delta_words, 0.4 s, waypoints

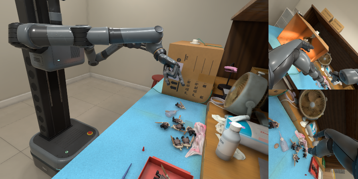R 188 234 658, -10 84 -53, 91 -14 -39, 17, tips 24 42 123, 30 110 122, 6 40 64, -13 37 60. L 61 116 1048, 39 9 -91, -92 -3 -40, 96, tips 17 13 122, 29 -106 124, 6 -107 125, -18 -107 121. Camera 414, 3 40 92, 100 -8 0

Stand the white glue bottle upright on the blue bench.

R right 1 down 61 close 1t500500500i501502500m500500500r500500500 L right 1 down 61
